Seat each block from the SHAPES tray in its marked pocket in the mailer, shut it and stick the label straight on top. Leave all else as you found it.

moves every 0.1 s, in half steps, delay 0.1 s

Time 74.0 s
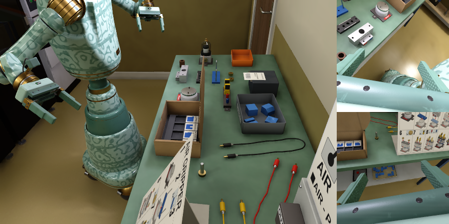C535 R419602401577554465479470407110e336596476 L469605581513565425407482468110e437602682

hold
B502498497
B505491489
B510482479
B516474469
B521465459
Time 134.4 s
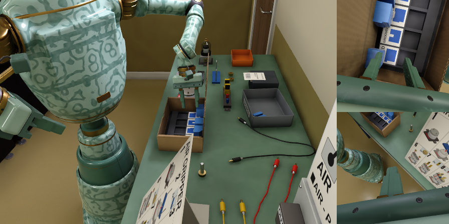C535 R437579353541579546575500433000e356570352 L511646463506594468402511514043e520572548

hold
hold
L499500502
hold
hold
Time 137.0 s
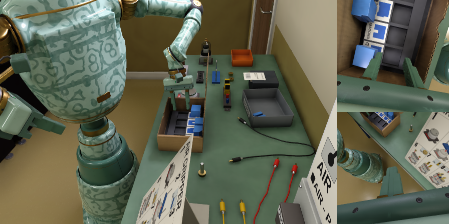C535 R437579353541579546575500433000e356570352 L501649465506594468401511513043e519575547

L488500502
L490498503
L490498503
hold
hold
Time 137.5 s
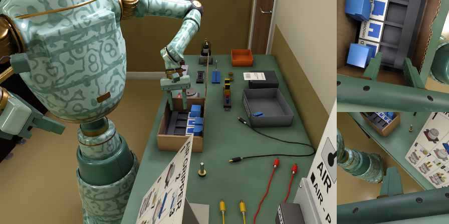C535 R437579353541579546575500433000e356570352 L498649465506594468401511513043e519575547

L498498501
hold
L500498500
L503488495
L505472488
L509470468
L515480447
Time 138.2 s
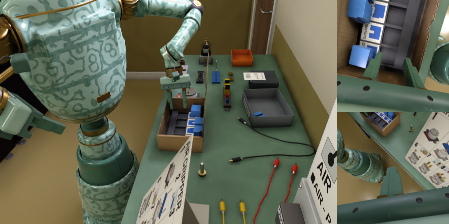C535 R437579353541579546575500433000e356570352 L499646464506594468402511513043e520575546

L520490437502500499500
L520492437
L518496444
L519500452
L519502459
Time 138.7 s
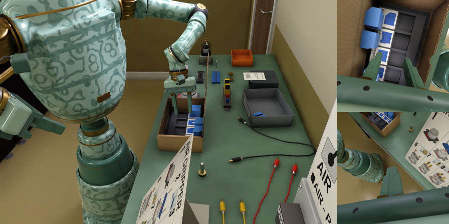C535 R437579353541579546575500433000e356570352 L504643449506595468402511513043e523577532

L518504463
L511504476
L503502491
hold
L500498500
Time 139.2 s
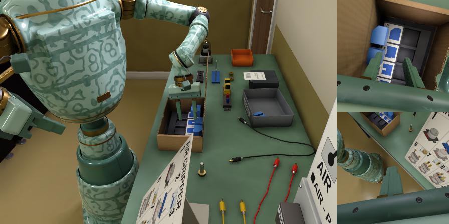C535 R437579353541579546575500433000e356570352 L507644441507595468401511513043e524578526

hold
L500502500
L500506500e501496498
L500508500
L500506500
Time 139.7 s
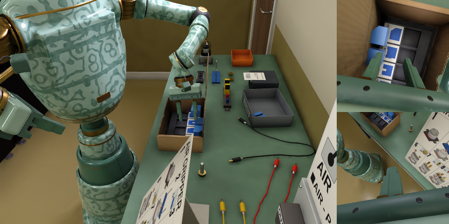C535 R437579353541579546575500433000e356570352 L507645441507595468402511513043e524578525

L498506501
L498504501
L500504500
hold
L500500500
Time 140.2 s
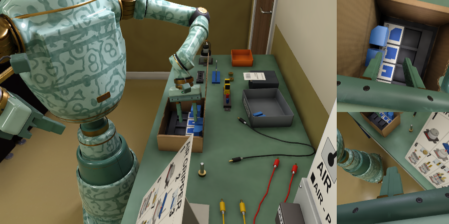C535 R437579353541579546575500433000e356570352 L507647441507595468402511513043e524578525

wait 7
L498502501
L494502502
L490500503
L489500504
L488500502
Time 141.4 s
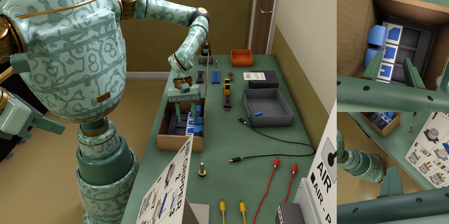C535 R437579353541579546575500433000e356570352 L506647441507595468402511513043e524578525

L488500502
L488502502
L488502502
L488502502
L489502504
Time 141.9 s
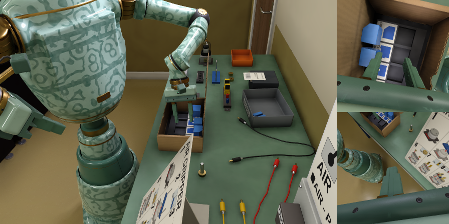C535 R437579353541579546575500433000e356570352 L503647441507595468402511513043e524579524

L489504504
L489504504
L490504501
L490504501
L490504501
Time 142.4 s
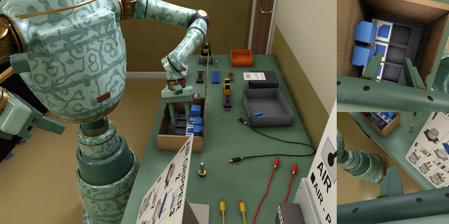C535 R437579353541579546575500433000e356570352 L500648442507595468402511513043e523580524

L488502502
L488500502
L489500504
L489500504
L490498503
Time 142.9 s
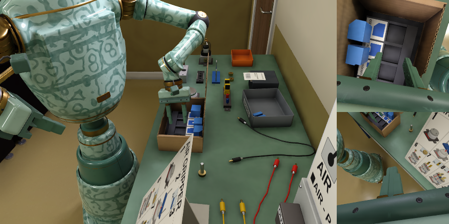C535 R437579353541579546575500433000e356570352 L497649442507595468402511513043e523581523

L494498502
hold
L498500501
hold
L498498501
L500488500
L502478499
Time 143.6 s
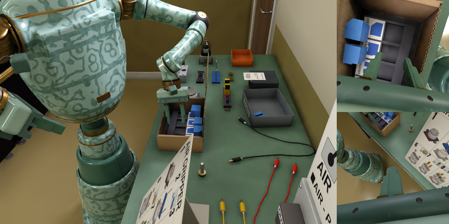C535 R437579353541579546575500433000e356570352 L496649442507595468402511513043e523582523

L506476500
L515480500
L522490497
L528498496
L532500496
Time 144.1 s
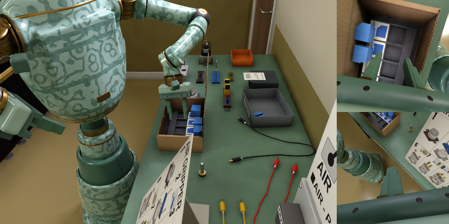C535 R437579353541579546575500433000e356570352 L499644442507595468402511513043e524579524

L530500497500502500500
L525502499
L518504499
L510504499
hold
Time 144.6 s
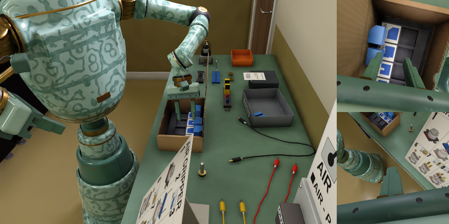C535 R437579353541579546575500433000e356570352 L506645441506595468402511514043e524578526

hold
hold
L500500500
L500502500
L500504500
L498504501
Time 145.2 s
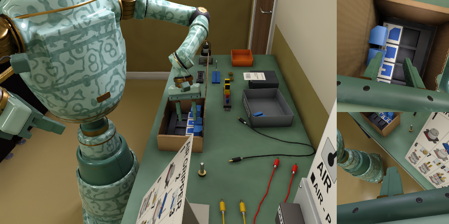C535 R437579353541579546575500433000e356570352 L507645441506595468402511514043e524578525

L498504501
L498504501
L500504500
hold
hold
L499498502
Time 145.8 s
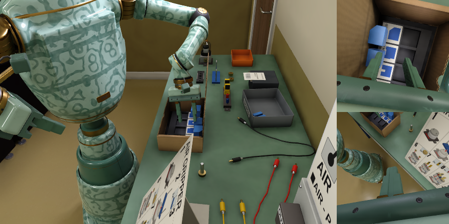C535 R437579353541579546575500433000e356570352 L507646441506595468402511514043e524579525

hold
L500500500
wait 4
L498502501
L494502502
L490502503
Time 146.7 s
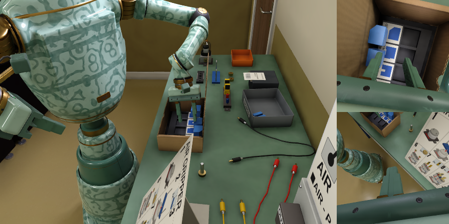C535 R437579353541579546575500433000e356570352 L507647441507595468402511514043e524579525

L488502502
L486502502
L486504502
L489506504
L489508504
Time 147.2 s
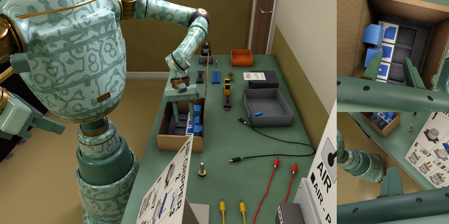C535 R437579353541579546575500433000e356570352 L504647441507595468402512514043e524579525

L489508504
L490510503
L490512503
L490512503
L490504501
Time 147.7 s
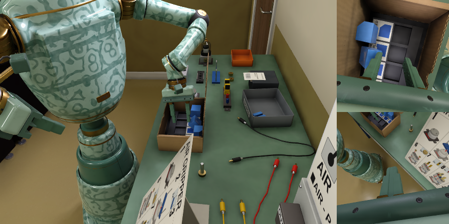C535 R437579353541579546575500433000e356570352 L501648442507595468402512514043e523581524

L488502502
L488502502
L488502502
L488500502
L490498501
